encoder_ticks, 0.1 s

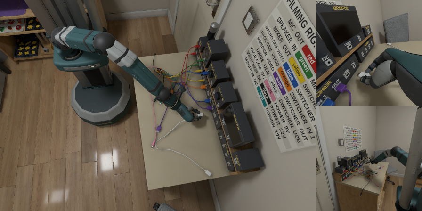R joints -51 59 69 -12 68, 552 660 59, -4 83 -56, 100 5 0, 4, tips 17 33 124, 16 60 126, 7 45 62. Torso joints 506. Base. Camera 834 351 996, -37 10 -92, 17 98 4
1471,2718,2834,1916,2822,4,17,33,124,16,60,126,7,45,62,506,0,0,2048

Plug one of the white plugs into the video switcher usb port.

1459,2816,2683,1965,2821,0,20,63,111,22,30,111,7,45,62,506,0,0,2048
